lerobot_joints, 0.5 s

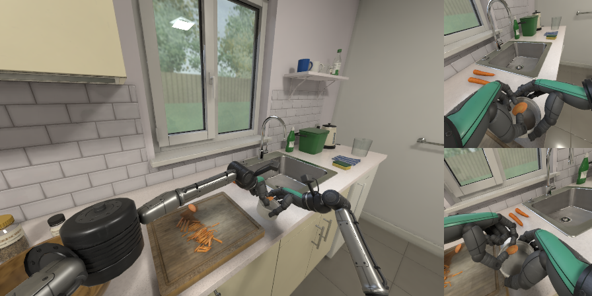R joints 31 15 8 89 52 -73 20, 607 -206 87, 9 76 -64, 99 -12 0, 78, tips 15 2 124, 21 94 125, 4 95 125, -13 90 121, -28 91 108. L joints 86 -3 -84 51 72 -45 52, 611 -199 107, -11 -46 -88, -97 25 0, 10, tips 17 -28 106, 18 -64 108, 6 -43 68, -10 -41 61, -21 -41 55. Torso joints 303. Camera 125 -3 492, 95 -3 -32, -3 -100 0
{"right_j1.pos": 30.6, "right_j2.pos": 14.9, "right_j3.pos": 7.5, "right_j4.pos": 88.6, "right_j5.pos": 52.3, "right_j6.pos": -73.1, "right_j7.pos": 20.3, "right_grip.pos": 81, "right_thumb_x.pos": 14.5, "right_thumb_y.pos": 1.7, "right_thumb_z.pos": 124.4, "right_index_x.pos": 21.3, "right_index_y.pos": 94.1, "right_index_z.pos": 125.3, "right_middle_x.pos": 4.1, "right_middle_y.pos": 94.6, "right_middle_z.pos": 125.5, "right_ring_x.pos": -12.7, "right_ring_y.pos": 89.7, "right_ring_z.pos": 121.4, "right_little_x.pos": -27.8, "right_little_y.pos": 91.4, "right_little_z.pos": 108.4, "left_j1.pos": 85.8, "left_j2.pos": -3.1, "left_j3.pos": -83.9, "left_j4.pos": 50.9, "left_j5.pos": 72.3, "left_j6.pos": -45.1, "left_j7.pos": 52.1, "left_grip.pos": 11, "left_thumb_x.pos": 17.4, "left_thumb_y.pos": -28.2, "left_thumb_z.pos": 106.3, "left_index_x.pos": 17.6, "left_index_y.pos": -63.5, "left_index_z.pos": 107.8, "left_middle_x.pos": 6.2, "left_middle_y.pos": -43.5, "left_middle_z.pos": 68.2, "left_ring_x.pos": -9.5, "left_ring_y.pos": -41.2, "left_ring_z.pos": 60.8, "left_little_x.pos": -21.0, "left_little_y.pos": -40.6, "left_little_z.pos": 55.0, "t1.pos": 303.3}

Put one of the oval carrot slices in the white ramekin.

{"right_j1.pos": 30.6, "right_j2.pos": 15.0, "right_j3.pos": 7.5, "right_j4.pos": 88.6, "right_j5.pos": 52.3, "right_j6.pos": -73.1, "right_j7.pos": 20.3, "right_grip.pos": 65, "right_thumb_x.pos": 16.0, "right_thumb_y.pos": 42.6, "right_thumb_z.pos": 118.5, "right_index_x.pos": 20.4, "right_index_y.pos": 69.2, "right_index_z.pos": 125.2, "right_middle_x.pos": 3.9, "right_middle_y.pos": 82.0, "right_middle_z.pos": 124.3, "right_ring_x.pos": -11.5, "right_ring_y.pos": 84.3, "right_ring_z.pos": 121.4, "right_little_x.pos": -27.8, "right_little_y.pos": 91.4, "right_little_z.pos": 108.4, "left_j1.pos": 84.4, "left_j2.pos": -2.6, "left_j3.pos": -84.3, "left_j4.pos": 51.3, "left_j5.pos": 71.3, "left_j6.pos": -43.9, "left_j7.pos": 52.2, "left_grip.pos": 8, "left_thumb_x.pos": 17.2, "left_thumb_y.pos": -28.8, "left_thumb_z.pos": 105.6, "left_index_x.pos": 18.0, "left_index_y.pos": -60.8, "left_index_z.pos": 106.7, "left_middle_x.pos": 6.2, "left_middle_y.pos": -43.5, "left_middle_z.pos": 68.1, "left_ring_x.pos": -9.6, "left_ring_y.pos": -41.3, "left_ring_z.pos": 60.6, "left_little_x.pos": -20.7, "left_little_y.pos": -40.6, "left_little_z.pos": 55.0, "t1.pos": 303.3}
